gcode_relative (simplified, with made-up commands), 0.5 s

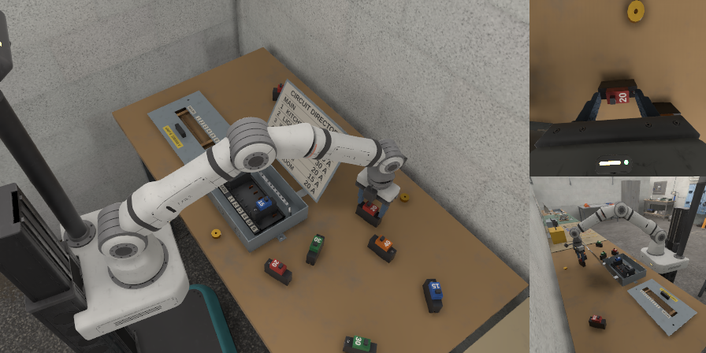R 732 -100 917, -1 0 -100, 41 -91 0, 63. Base. Camera 185 -679 2019, 22 57 -79, 93 -38 -2

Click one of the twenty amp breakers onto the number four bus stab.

G91 G1 X-0.2 Y0.0 Z1.2 A0.0 B0.0 C-0.3 S28.1
